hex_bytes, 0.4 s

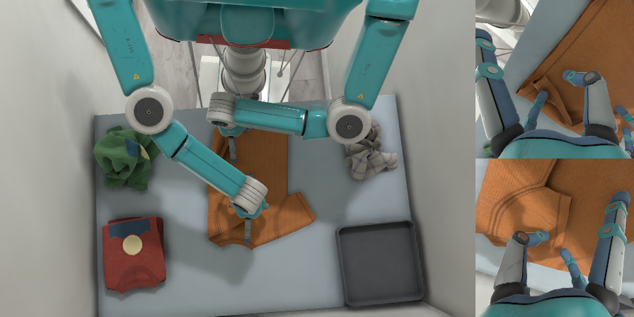R 32 1095 5, 3 99 -13, 100 -4 -6, 29, tips 0 -21 123, 91 0 113, 0 21 122, -93 0 111. L -4 1101 232, 15 99 -1, 99 -15 -6, 39, tips 0 26 123, 96 0 109, 0 -26 123, -96 0 108. Base. Camera 1932, 0 99 13, 100 0 0

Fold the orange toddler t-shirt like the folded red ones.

7EB85670C800800800CF780080D80081F8007E48007EF7FD80C80080B7F68DC73391980B804B1F800800800800800800800800800800800800800800800
